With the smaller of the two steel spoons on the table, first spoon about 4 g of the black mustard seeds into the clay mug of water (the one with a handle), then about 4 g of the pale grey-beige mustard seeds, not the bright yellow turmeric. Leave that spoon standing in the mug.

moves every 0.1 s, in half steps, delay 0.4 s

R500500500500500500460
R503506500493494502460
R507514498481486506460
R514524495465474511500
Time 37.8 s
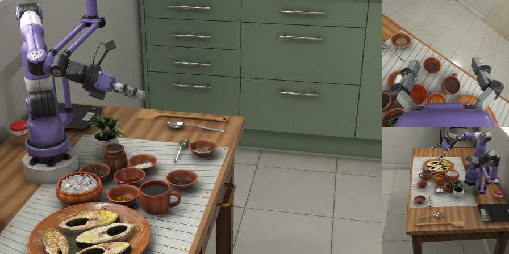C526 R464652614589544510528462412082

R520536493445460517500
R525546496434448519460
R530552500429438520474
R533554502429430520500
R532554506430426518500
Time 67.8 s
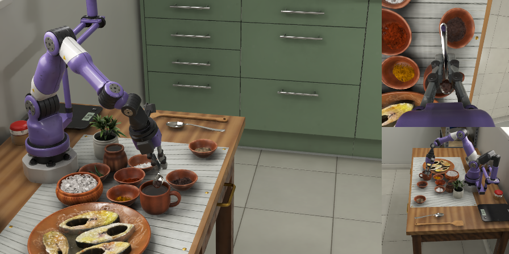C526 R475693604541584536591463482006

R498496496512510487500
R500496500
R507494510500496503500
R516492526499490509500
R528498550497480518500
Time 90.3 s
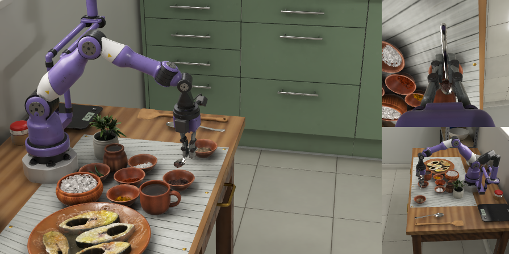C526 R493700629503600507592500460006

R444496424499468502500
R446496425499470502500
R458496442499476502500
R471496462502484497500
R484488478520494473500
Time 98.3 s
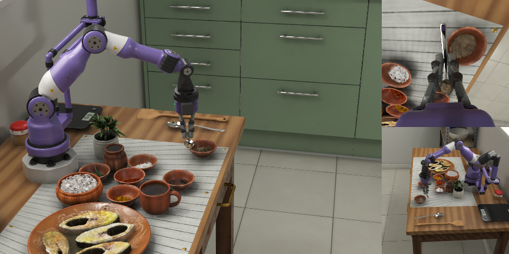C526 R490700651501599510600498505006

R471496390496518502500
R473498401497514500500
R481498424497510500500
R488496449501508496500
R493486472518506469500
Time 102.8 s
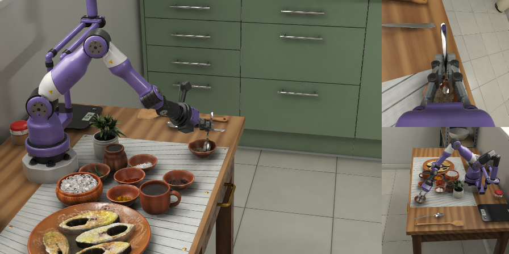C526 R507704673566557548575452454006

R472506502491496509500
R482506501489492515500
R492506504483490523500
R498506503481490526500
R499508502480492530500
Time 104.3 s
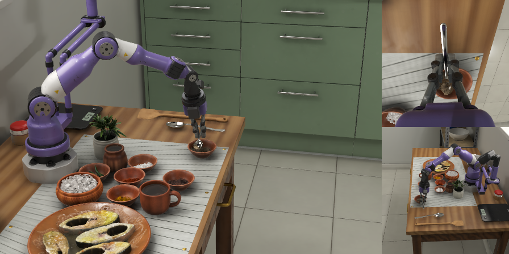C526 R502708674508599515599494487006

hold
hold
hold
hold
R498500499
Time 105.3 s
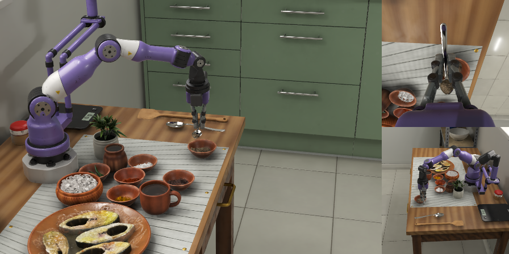C526 R500701673502599510599499488006

R461496387
R459498383496502502500
R460498382496504502500
R463496381496506502500
R463496384496506502500
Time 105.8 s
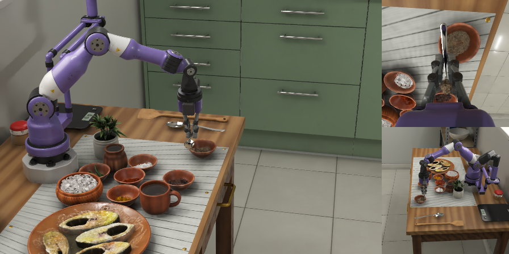C526 R493700651503599510599499488006

R466496391498506503500
R468496402496504502500
R477498426496504502500
R485496449501502496500
R491486471518502469500
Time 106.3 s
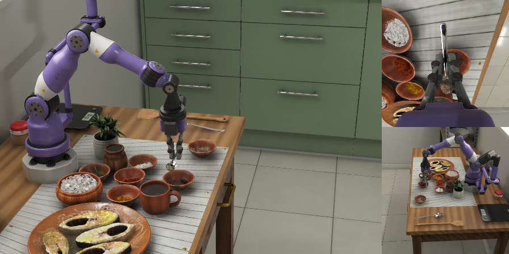C526 R482699619502600508599499483006

R495474486538506438500
R495466494548514421500
R494464491551524413500
R495464486550534418500
R495470484547538425500
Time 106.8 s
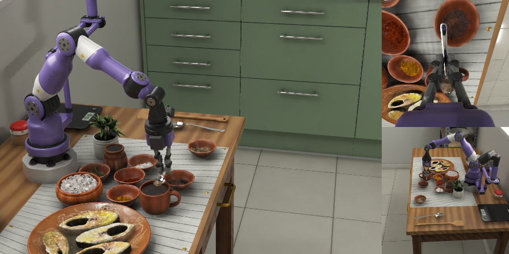C526 R477697604518597517597485480006

R495482486533530448500
R497490490518518471500
R500494497508508489500
R500496500
hold
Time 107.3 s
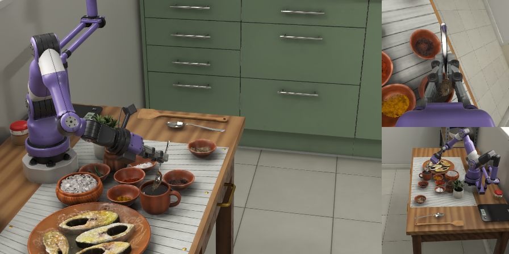C526 R476688601583544534556442440006

R500500500500500500500
hold
hold
hold
hold
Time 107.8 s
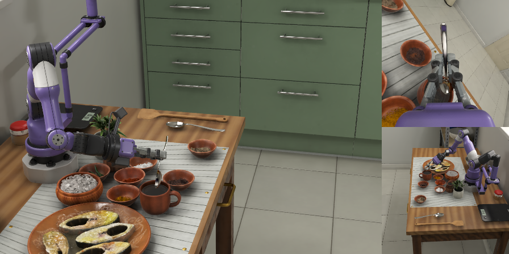C526 R475686600588535532547442434006

hold
R507498518502498501500
R517496537505496504500
R528498563505494506500
R537502589506492509500
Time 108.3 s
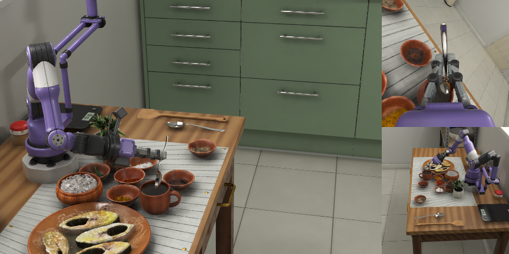C526 R475686600588535532547442434006

R544504606507490510500
R549506615509490511500
R551508619509490511500
R551508619509490511500
R553510618509490511500
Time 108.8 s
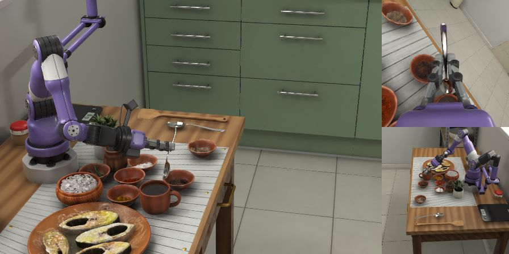C526 R483686616584539538554448434006

R551514617509492511500
R548514607510496510500
R544514596509498509500
R531512572505498506500
R521512545505500504500
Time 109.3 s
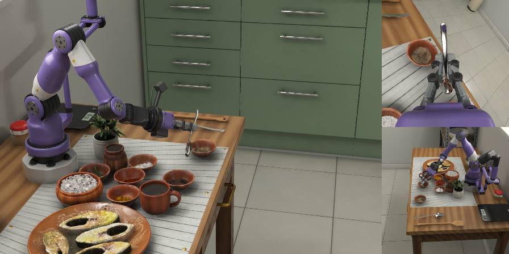C526 R497689649575544548565460436006

R514524525
R511536513
R508534506
R506526505498502499500
R501518506494508495500
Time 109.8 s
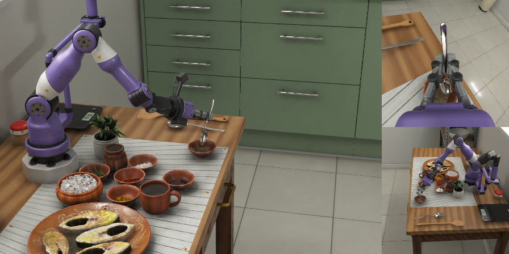C526 R507693669572546552568468434006

R497510508489514492500
R494506508485518489500
R491506509484518488500
R489508509478514493500
R487512511472508502500
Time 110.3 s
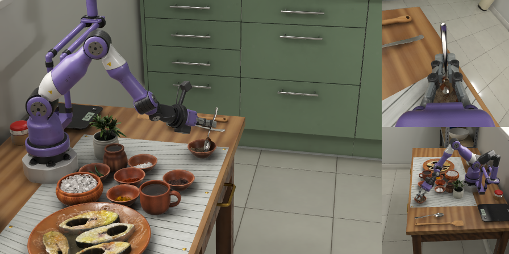C526 R508701671575545548564464433006

R490514507469504505500
R492518504469502509500
R487516498473498513500
R481514496477496515500
R488512499481494523500
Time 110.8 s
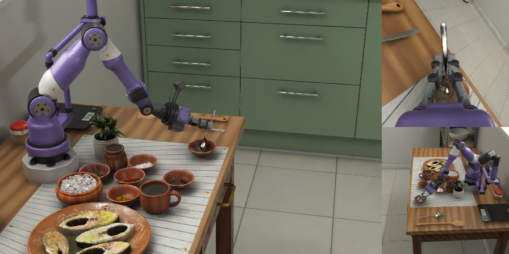C526 R505703674582549529554447435006

R496508502484492528500
R498506503486490529500
R499508504486490532500
R499510504485490544500
R498508503484488555500
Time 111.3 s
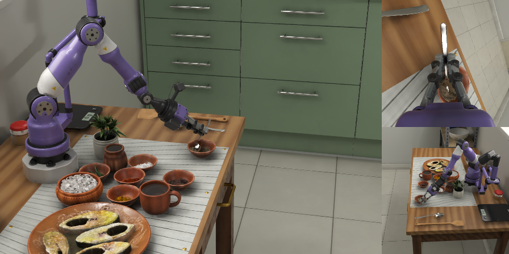C526 R502707674572567518565443450006

R504504498492490561500
R512498494504492560500
R513492492500494544500
R514488495487498528500
R505472496488500516500
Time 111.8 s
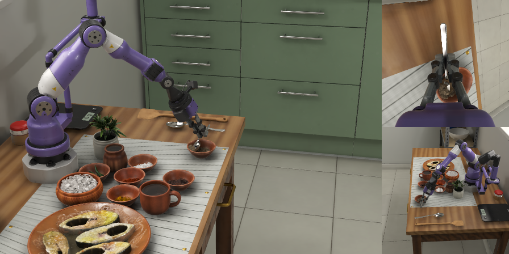C526 R502709675537592513588470464006

R494454495496500509500
R491460496499500504500
R494482498
hold
hold
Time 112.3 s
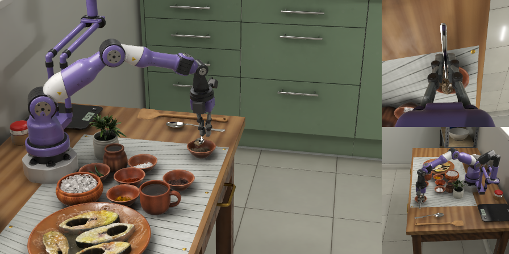C526 R504704673506599509594498467006

hold
R495500484500498500500
R486500465500496500500
R476498438499494502500
R467496414499492502500
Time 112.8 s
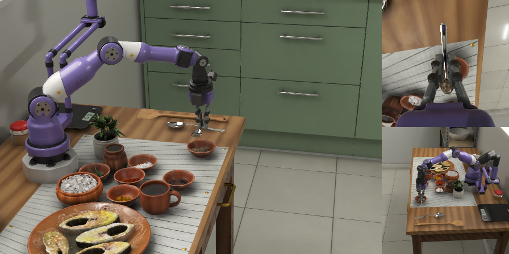C526 R503700673504600509594499467006

R460496396499492502500
R455498388498492503500
R456498384496494502500
R457498382496494502500
R456496384496494502500
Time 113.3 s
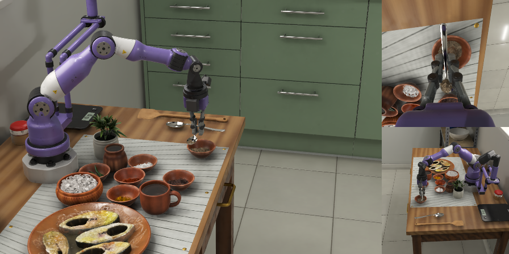C526 R497700657504599510596499472006

R456496384496496502500
R460498392496496502500
R465498402498496503500
R474496427
R484496451501498496500
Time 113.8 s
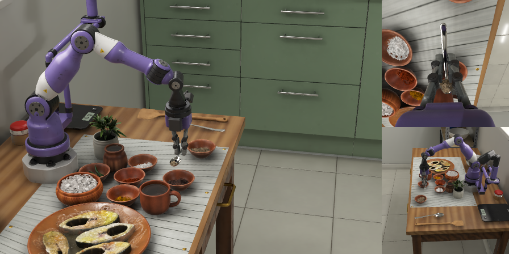C526 R485699625503600508598499478006

R490486473516500467500
R492472487538504438500
R494466491548514421500
R494466491551524413500
R495464486551534416500
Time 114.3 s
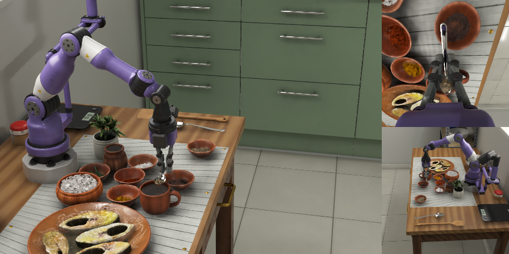C526 R478698605506599510598496481006

R495470484546538427500
R495480486533530448500
R497490490520520473500
R500496497508508489500
R500496500502502497500
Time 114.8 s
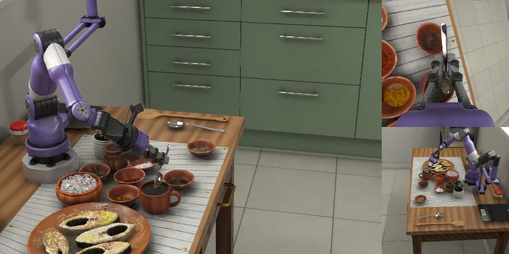C526 R476689601575556536566445448006

hold
hold
hold
hold
hold
